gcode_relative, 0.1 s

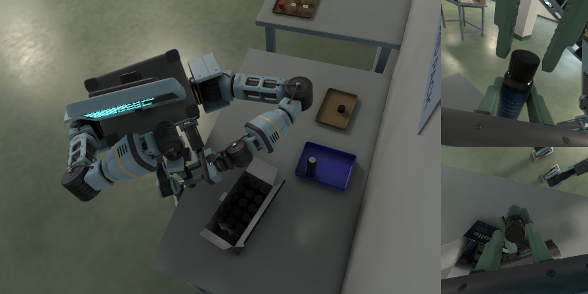R 398 53 1062, -1 -1 -100, -97 26 0, 36. L 398 49 999, -8 -96 -27, -100 9 -1, 36. Base. Camera 991 154 2136, -50 3 -86, 31 94 -14

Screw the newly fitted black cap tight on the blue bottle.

T1 G91 G1 X0.0 Y0.0 Z0.0 A0.0 B0.0 C1.4 S29.7
T2 G91 G1 X0.0 Y0.0 Z0.0 A0.0 B0.0 C0.0 S32.2
